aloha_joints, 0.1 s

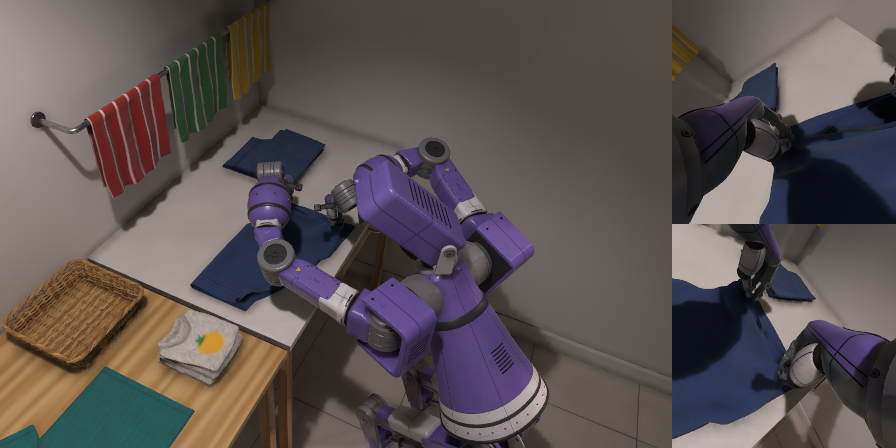R joints 143 21 -97 109 72 -101 115, 526 -33 899, -1 0 -100, 86 -51 -1, 0, tips 15 46 121, 17 60 126, 4 52 122, -13 53 121. L joints 125 19 -74 60 89 -67 -12, 689 24 898, 0 1 -100, -63 77 1, 0, tips 19 -51 120, 27 -59 126, 4 -54 124, -12 -52 121. Torso joints 264. Base. Camera -331 805 2032, 51 -51 -69, -67 -74 5
[2.189, 0.336, -1.298, 1.040, 1.549, -1.166, -0.215, 0.00, 0.019, -0.051, 0.120, 0.027, -0.059, 0.126, 0.004, -0.054, 0.124, -0.012, -0.052, 0.121, 2.501, 0.363, -1.692, 1.898, 1.263, -1.767, 2.011, 0.00, 0.015, 0.046, 0.121, 0.017, 0.060, 0.126, 0.004, 0.052, 0.122, -0.013, 0.053, 0.121, 0.264, 0.000, 0.000, 0.000]

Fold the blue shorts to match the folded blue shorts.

[2.198, 0.363, -1.292, 1.071, 1.549, -1.181, -0.197, 0.00, 0.020, -0.073, 0.107, 0.019, -0.037, 0.116, 0.004, -0.047, 0.120, -0.012, -0.052, 0.121, 2.513, 0.352, -1.674, 1.897, 1.276, -1.775, 2.011, 0.01, 0.019, 0.072, 0.107, 0.020, 0.036, 0.116, 0.005, 0.048, 0.120, -0.013, 0.053, 0.121, 0.264, 0.000, 0.000, 0.000]
